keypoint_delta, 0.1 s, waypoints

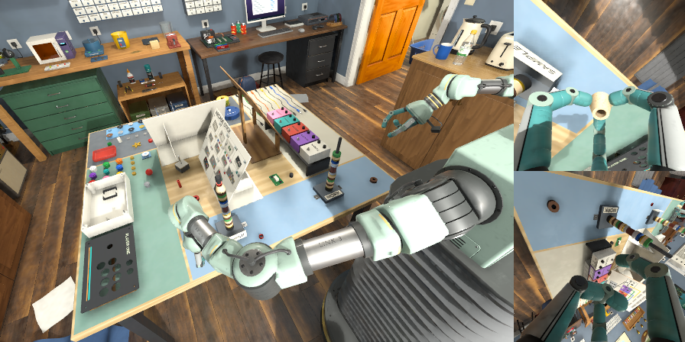R 503 588 795, -66 76 0, -76 -66 0, 50, tips 0 28 103, 31 18 147, -31 18 147. L -226 774 396, 0 100 0, 9 0 -100, 26, tips 0 23 132, 17 -10 132, -18 -10 132. Base. Camera 857, -4 70 71, 100 5 0

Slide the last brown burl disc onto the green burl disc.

R500520500497497500503503500t500500500i500500500m500500500 L498501498501500517504500487t500496498i494503496m505503497 B500499501
